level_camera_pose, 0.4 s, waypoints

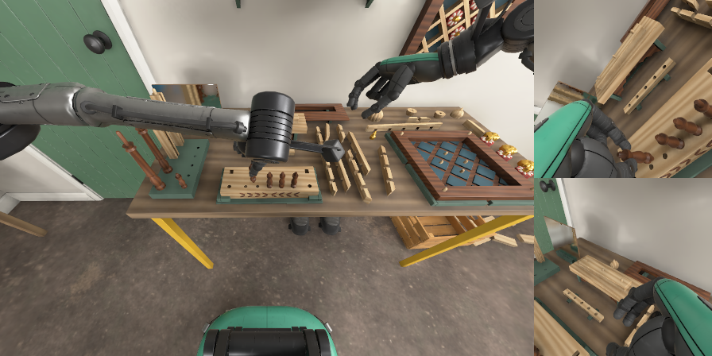R 210 212 374, -53 82 -20, -34 0 94, 28, tips 15 25 124, 24 68 126, 6 68 125, -10 41 66, -22 39 60. L -33 310 282, -26 96 5, 0 5 -100, 4, tips 15 -32 124, 16 -57 125, 7 -45 63, -10 -42 56, -22 -42 51. Base. Head 0 38. Camera 422, 0 78 63, 100 0 0
R553553343447582480466500594028t500500500i500500500m500500500r500500500l500500500 L492577320474596505500505400004t500500500i500500500m500500500r500500500l500500500 B500500500 E500500

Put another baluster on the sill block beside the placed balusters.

R552553343446582480466500594028t500499500i500499500 L494580320474596505500505400000t502489496i501510496m500501500 E501500
